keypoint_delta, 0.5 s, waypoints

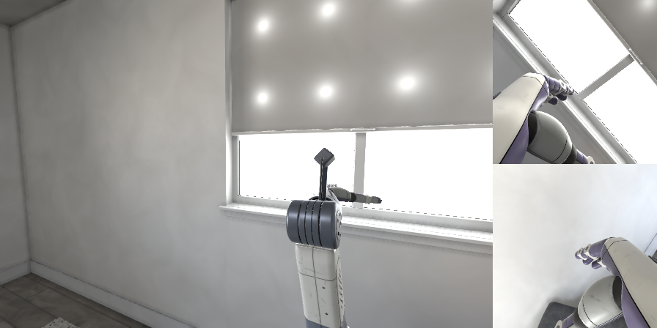R 348 36 -383, 91 8 42, 38 30 -87, 96, tips 15 -12 123, 21 106 124, 4 106 125, -13 107 122, -28 104 102. L 250 109 475, 93 5 36, 36 3 -93, 96, tips 15 12 123, 21 -106 124, 4 -106 125, -13 -107 122, -28 -104 102. Base. Head 68 5. Camera 1455, 0 8 100, 100 0 0

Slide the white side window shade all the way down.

R500500500 L500500500 B612611562 E499500
